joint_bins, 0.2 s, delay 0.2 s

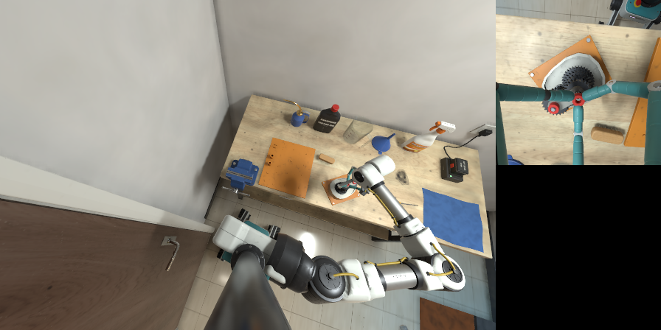R joints 70 64 -82 117 78 -86 -22, 503 -319 97, 0 0 -100, 26 97 0, 14, tips 0 -13 167, 12 7 167, -11 7 167. Torso joints 497. Base. Camera 25 15 1097, 32 17 -93, 46 -89 -1

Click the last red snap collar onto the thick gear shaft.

128 128 128 128 128 128 128 0 128 128 128 128 128 128 128 128 128 128 128 128 128
